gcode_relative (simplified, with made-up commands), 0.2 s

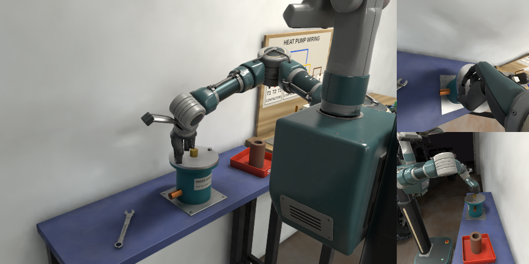R 510 -5 930, -1 1 -100, 82 -58 -1, 2, tips 18 34 106, 18 58 109, 6 45 63, -10 43 56, -22 41 51. Camera -198 606 1407, 66 -65 -38, -69 -72 2

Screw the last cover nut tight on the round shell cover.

G91 G1 X0.3 Y-0.5 Z0.9 A0.0 B0.0 C5.6 S2.3
M100 (thumb) -0.7 -6.6 3.0
M100 (index) -0.5 7.6 4.5
M100 (ring) 0.1 -1.6 0.0
